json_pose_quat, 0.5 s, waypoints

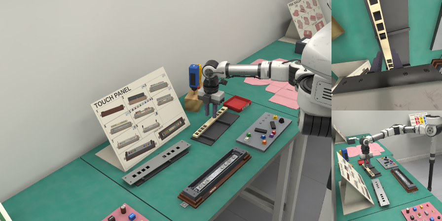R 775 -200 67, 0 0 -100, -99 -12 0, 26. Base. Camera -48 893 919, 61 -60 -52, -73 -69 -6
{"arm": {"position": [0.775, -0.200, 0.067], "rotation": [0.001, 0.749, -0.662, 0.000], "gripper": 0.026}, "base": [0.000, 0.000, 0.000]}

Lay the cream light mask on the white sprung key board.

{"arm": {"position": [0.776, -0.201, 0.033], "rotation": [0.001, 0.749, -0.662, 0.004], "gripper": 0.033}}
